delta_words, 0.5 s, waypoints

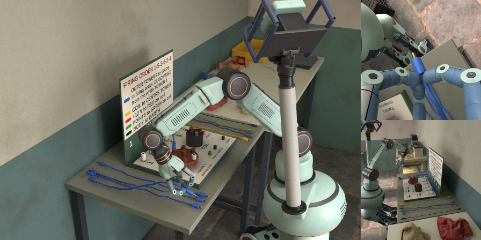R 24 911 1189, 50 87 0, -86 50 8, 4, tips 0 -9 131, 13 5 132, -7 1 133. Base. Camera 1048, 0 47 89, 100 0 0

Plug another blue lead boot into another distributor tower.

R left 7 up 55 away 80 tipaway 9 cw 18 tipleft 25 close 4t500509493i483492487m519493484 B500500500
